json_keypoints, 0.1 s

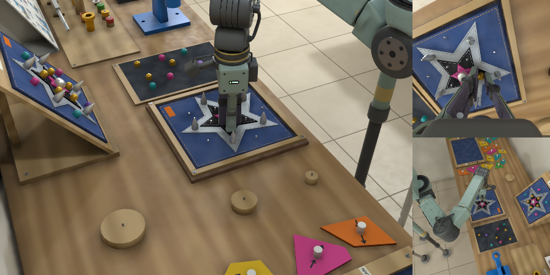R 591 -68 37, 0 0 -100, 38 93 0, 12. Base. Camera 979 637 681, -32 -69 -65, -90 44 -2
{"arm": {"points": [591.3, -67.8, 157.0, 585.3, -82.8, 37.1, 597.4, -53.2, 37.0]}, "base": [0.0, 0.0, 0.000]}

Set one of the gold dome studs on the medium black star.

{"arm": {"points": [591.2, -67.8, 154.0, 586.1, -81.0, 34.1, 596.7, -55.1, 34.0]}, "base": [-0.1, -0.1, 0.000]}
